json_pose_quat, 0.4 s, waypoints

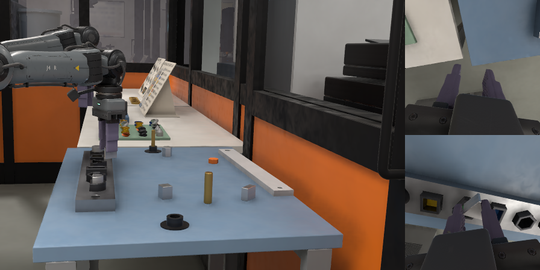R 331 -13 85, 0 0 -100, 24 -97 0, 29. L 330 376 151, 0 0 -100, -52 -86 0, 37. Base. Camera 100 -1255 333, 36 92 -17, 93 -36 3
{"right": {"position": [0.331, -0.013, 0.085], "rotation": [0.001, 0.993, 0.122, 0.001], "gripper": 0.029}, "left": {"position": [0.330, 0.376, 0.151], "rotation": [0.002, 0.963, -0.268, 0.001], "gripper": 0.037}, "base": [0.000, 0.000, 0.000]}

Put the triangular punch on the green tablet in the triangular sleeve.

{"right": {"position": [0.303, 0.005, 0.084], "rotation": [0.000, 0.985, 0.173, 0.001], "gripper": 0.019}}
